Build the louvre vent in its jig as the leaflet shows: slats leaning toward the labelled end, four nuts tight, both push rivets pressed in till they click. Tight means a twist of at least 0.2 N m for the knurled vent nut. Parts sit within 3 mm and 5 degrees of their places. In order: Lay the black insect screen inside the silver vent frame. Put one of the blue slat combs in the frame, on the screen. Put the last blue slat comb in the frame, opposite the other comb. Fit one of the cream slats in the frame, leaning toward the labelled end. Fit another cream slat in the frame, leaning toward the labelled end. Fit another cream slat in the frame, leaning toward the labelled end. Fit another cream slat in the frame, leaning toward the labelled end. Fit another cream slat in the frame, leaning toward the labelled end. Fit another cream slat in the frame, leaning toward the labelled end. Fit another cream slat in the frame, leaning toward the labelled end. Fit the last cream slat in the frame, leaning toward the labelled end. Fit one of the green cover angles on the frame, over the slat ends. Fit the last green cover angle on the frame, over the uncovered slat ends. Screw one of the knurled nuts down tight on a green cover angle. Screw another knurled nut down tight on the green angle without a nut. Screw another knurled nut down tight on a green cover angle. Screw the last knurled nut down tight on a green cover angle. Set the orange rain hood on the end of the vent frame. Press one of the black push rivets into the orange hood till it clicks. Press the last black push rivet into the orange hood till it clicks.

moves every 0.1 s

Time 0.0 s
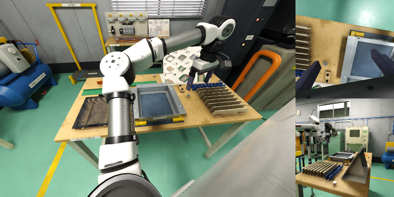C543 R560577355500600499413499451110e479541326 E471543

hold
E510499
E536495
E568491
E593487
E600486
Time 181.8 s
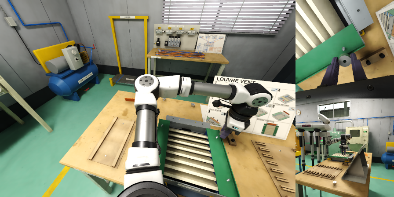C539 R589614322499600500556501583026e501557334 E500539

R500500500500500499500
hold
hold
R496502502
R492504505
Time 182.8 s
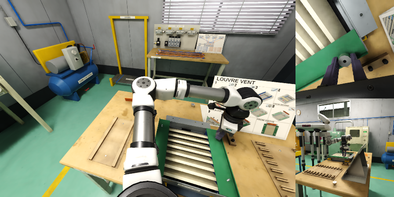C539 R587619323500600500556501583026e498559334 E500539

hold
hold
R500501500500524500500
R500501500500548500500e501513503
R500501500500560500500
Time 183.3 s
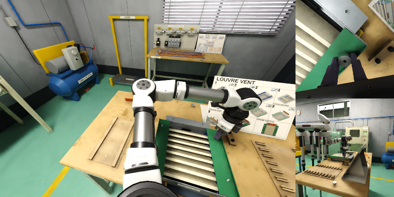C539 R587619323499600499585501553026e498562335 E500539

R500501500500561500500
R500501500500561500500
R500501500500561500500
R500501500500561500500e502513502
R500501500500561500500
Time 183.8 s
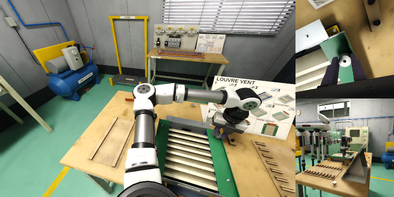C539 R587619323499600499586500449026e498568336 E500539

R500501500500561500500
R500501500500561500500
R500501500500560500500
R500501500500560500500e502510501
R500501500500561500500
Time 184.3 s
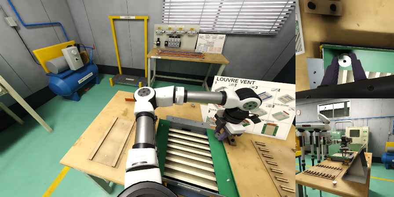C539 R587619323499600499495499400026e499572337 E500539

R500501500500561500500
R500501500500561500500
R500501500500561500500e497497500
R500501500500561500500e499492499
R500501500500561500500
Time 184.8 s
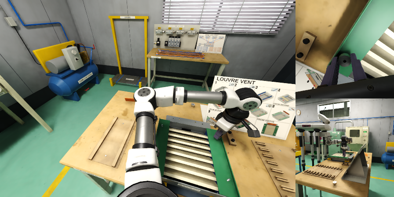C539 R587619323499600499409499458026e499572337 E500539

R500501500500561500500
R500501500500561500500
R500501500500561500500
R500501500500561500500e499498500
R500501501500561500500e499491499
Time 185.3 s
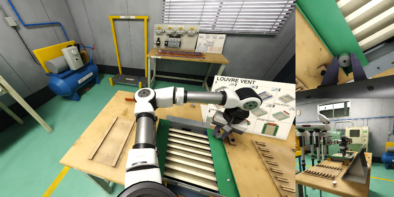C539 R587619323499600499415500553026e499574337 E500539

R500501501500561500500
R500501501500560500500
R500501500500552500510
R500501500500512500507
R500501500500468500500
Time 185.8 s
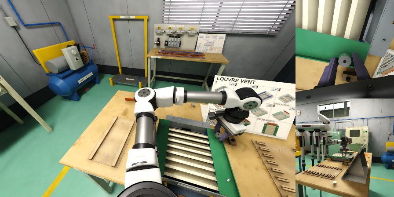C539 R587619323499600499473500596036e499573337 E500539

R500500500500443500500
R500499500500438500500
R500499500500437500500
R500500501500437500500e499492499
R500500500500438500500
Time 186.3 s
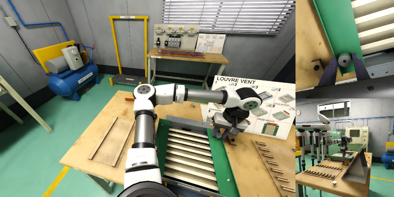C539 R587619323499600499405499530033e499569336 E500539

R500500500500438500500
R500500500500438500500
R500500500500438500500
R500500500500438500500e498492499
R500500499500438500500
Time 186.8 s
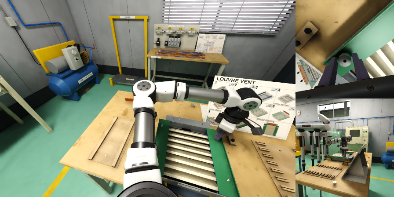C539 R587620323499600499439499421033e498564335 E500539

R500500499500437500500
R500500500500437500500
R500499500500438500500
R500500500500438500500
R500500500501438500500
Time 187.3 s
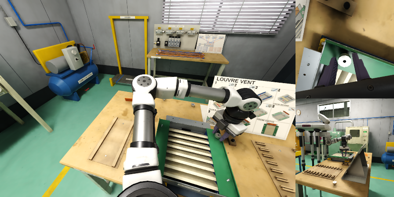C539 R587620323499600499545500411033e498557334 E500539

R500500500501438500500
R500500500500438500500
R501500500500438499500e499500500
R501500500500438500500e500503501
R500501500500438500500e500501500
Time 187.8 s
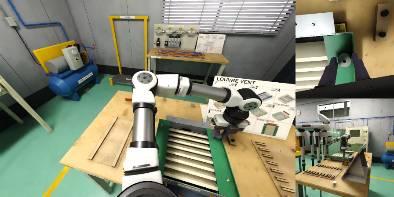C539 R587620323499600499600501500033e498553332 E500539

R500500500500437500500e500503501
R500500500500437500500
R500500501500438500500
R500500500500446500487
R500499500500487500500
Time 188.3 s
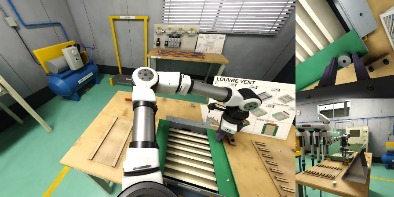C539 R587620323499600500553501585033e498549331 E500539

R500500500500533500500e499512504
R500501500500557500500
R500500500500562500500
R500500500500562500500
R500500500500562500500
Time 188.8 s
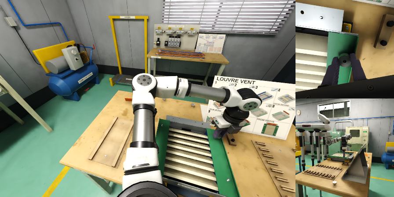C539 R587620323499600499600501501024e498556333 E500539

R500500500500562500494
R500500500500563500500
R500500500500563500500e500517504
R500500500500562500500
R500499500500562500500
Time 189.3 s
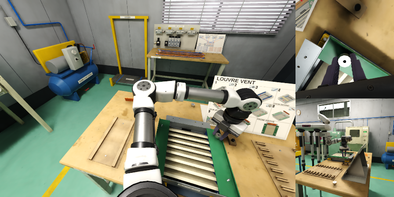C539 R587620323499600500555500416024e498563335 E500539

R500499500500562500500
R500499500500562500500
R500499500500562500500
R500499500500563500500
R500499500500563500500
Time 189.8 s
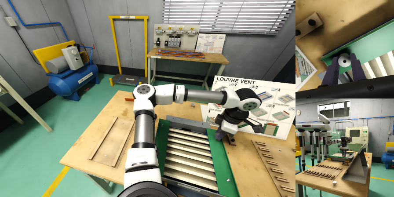C539 R586620323499600500439499420024e498568336 E500539

R500499500500562500500
R500499500500562500500e502511501
R500499500500562500500
R500499500500562500500
R500499500500563500500
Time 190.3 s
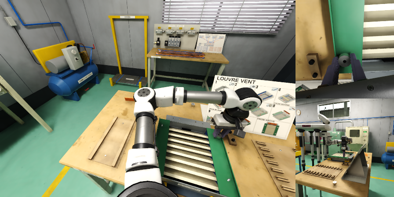C539 R587619323500600500402500519024e499573337 E500539

R500499500500563500500
R500499500500562500500e500496500
R500499500500562500500e500490499
R500499500500562500500
R500499500500558500510
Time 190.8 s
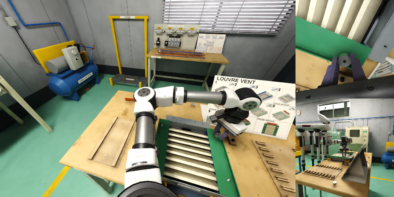C539 R587619323499600499473501596024e499572337 E500539

R500499500500538500508
R500499500501516500500
hold
R500501500500501500500
hold
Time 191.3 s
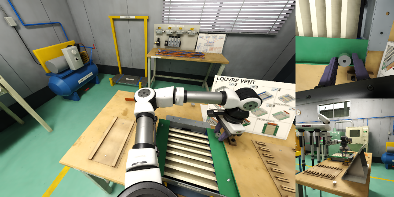C539 R587619323499600500497500600032e499573337 E500539

hold
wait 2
R500500500500475500500
R500500500500450500500
R499500500500438500500
R499500500500438500500
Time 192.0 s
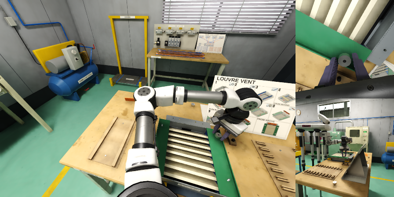C539 R587619323499600500444500583032e499571336 E500539

R500500500500438500500
R500500500500438500500
R500500500500438500500e499495500
R500500500500438499500
R500500499500438499500
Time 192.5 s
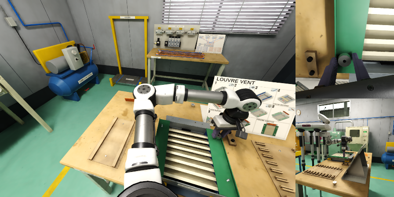C539 R587620323499600500401499487032e498568336 E500539

R500500500500437500500
R500499500499437500500
R500500500499438500500
R500500500500438500500
R500500500500438500500
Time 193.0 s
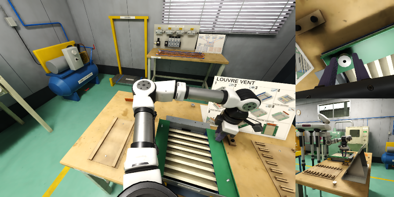C539 R587620323499600499468499405032e498562335 E500539

R500499500500438500500
R500500500500438500500
R501500500501438500500
R500500499500438500500
R500500499500438500500e500491497
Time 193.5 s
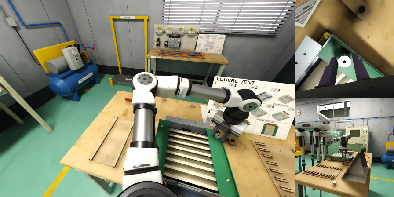C539 R587620323499600499571500429032e498554333 E500539

R500500500500437500500e498501500
R501500500500437500500
R500500501500438500500e501498499
R500499500500438500500e500500500
R500500500500438500500
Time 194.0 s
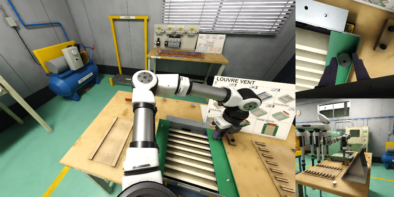C539 R587620323499600499598501522032e498552332 E500539

R500500500500438500500
R500500500500446500487e501487495
R500500500500487500500
R500501500500532500500
R500500500500557500500
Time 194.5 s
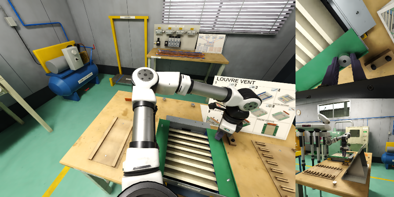C539 R587620323499600499571501571024e498550331 E500539

R500500500500563500500
R500500500500563500500
R500500500500562500494
R500500500500562500500
R500500500500562500500e500518505
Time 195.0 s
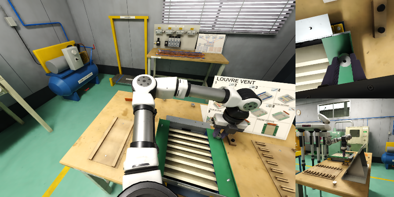C539 R587620323499600499595501467024e498558334 E500539

R500500500500563500500
R500500500500563500500
R500500500500562500500
R500500500500562500500
R500500500500562500500
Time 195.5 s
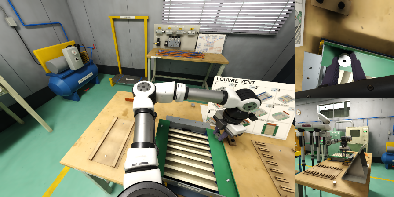C539 R587620323499600500512500401024e498565336 E500539

R500500500500562500500
R500500500500562500500
R500500500500563500500e500514502
R500500500500563500500
R500500500500562500500
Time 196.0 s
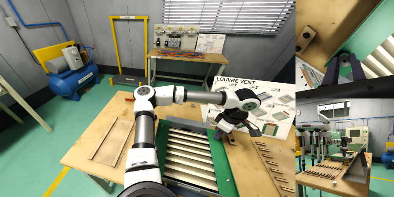C539 R587620323499600500416499445024e499571336 E500539

R500500500500562500500
R500500500500562500500
R500500500500562500500
R500500500500562500500
R500500500500563500500
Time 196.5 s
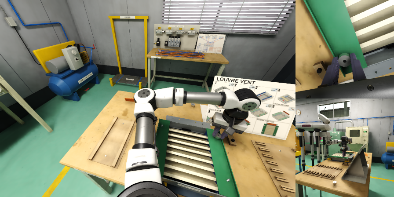C539 R587620323500600499414500551024e499574337 E500539

R500500500500563500500e501510501
R500500500500562500500
R500500500500554500510
R500500500500513500508e498489499
R500500500500468500500e497478498
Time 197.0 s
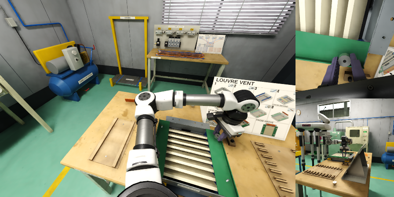C539 R587621323500600499481501598024e499576337 E500539

R499500500500443500500
R499500500500438500500
R500501500500437500500
R500500500500437500500
R500500500500438500500
